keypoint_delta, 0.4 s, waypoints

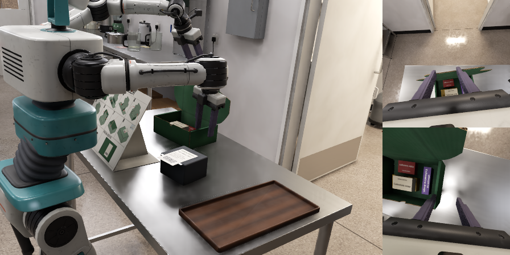R 83 481 1306, -4 98 18, 67 15 -73, 62. L 46 265 1512, 38 86 34, 67 0 -74, 62. Base. Camera 573, 2 34 94, 100 -7 0

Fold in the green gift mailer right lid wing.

R499511500501501500501501499 L484510486500501501499501501 B500500500
